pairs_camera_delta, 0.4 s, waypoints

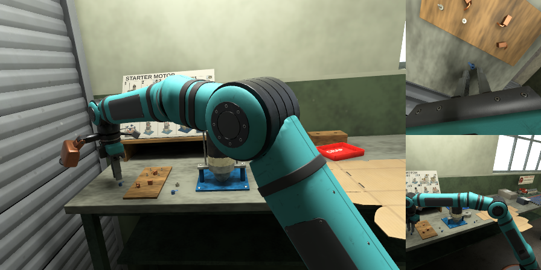R -295 139 834, 7 96 28, 57 19 -80, 18. Camera 385, -8 -96 -28

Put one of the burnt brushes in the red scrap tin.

position x=+76 y=-89 z=-24 rotation rx=+2.2 ry=+27.7 rz=+8.0 grip=-4
